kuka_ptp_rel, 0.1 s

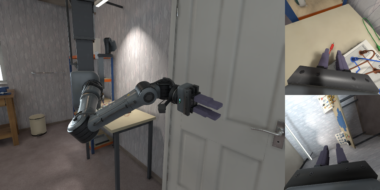R joints -29 69 62 99 -25 -70 1, 382 -847 1232, 31 -94 -16, 19 22 -96, 25. L joints 39 131 -100 125 -9 -34 -35, 127 718 880, 22 63 -75, 94 -34 0, 25. Torso joints 354. Base. Camera 61 -1154 1355, 31 93 -20, 95 -31 2

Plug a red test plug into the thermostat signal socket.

L: PTP_REL {A1 0.27, A2 -2.42, A3 -3.73, A4 -3.31, A5 7.52, A6 1.42, A7 -5.62}
